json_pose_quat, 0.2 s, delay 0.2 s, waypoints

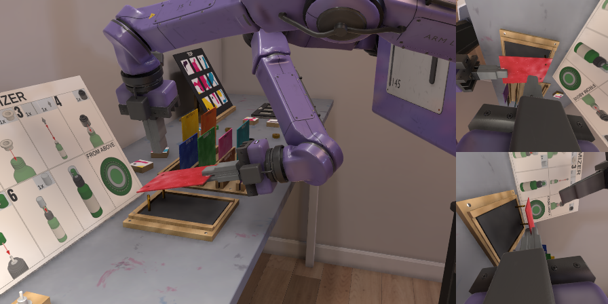R 498 -48 959, 88 -41 -25, 22 -10 97, 1. L 594 -35 1028, -13 -27 -96, 91 -42 0, 0. Base. Camera 553 752 1273, -11 -94 -32, -99 11 -1
{"right": {"position": [0.498, -0.048, 0.959], "rotation": [0.518, 0.665, 0.425, 0.330], "gripper": 0.001}, "left": {"position": [0.594, -0.035, 1.028], "rotation": [0.079, 0.834, 0.531, -0.127], "gripper": 0.000}, "base": [0.000, 0.000, 0.000]}

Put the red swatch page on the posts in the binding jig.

{"right": {"position": [0.498, -0.048, 0.955], "gripper": 0.000}, "left": {"position": [0.594, -0.034, 1.028], "rotation": [0.079, 0.835, 0.530, -0.123]}}
